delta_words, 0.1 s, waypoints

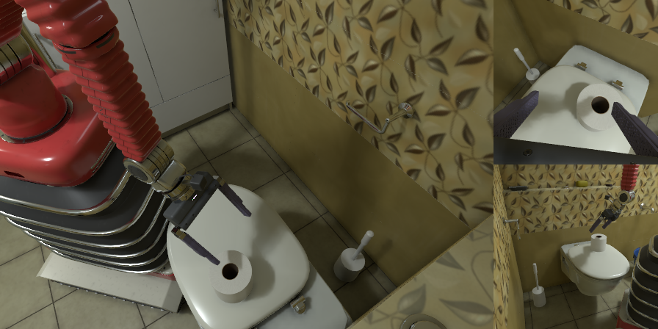R -71 701 307, 54 80 -26, -54 9 -84, 128. Camera 882, -3 80 59, 100 4 0

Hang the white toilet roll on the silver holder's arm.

R left 14 down 10 near 23 tipaway 1 tipleft 1
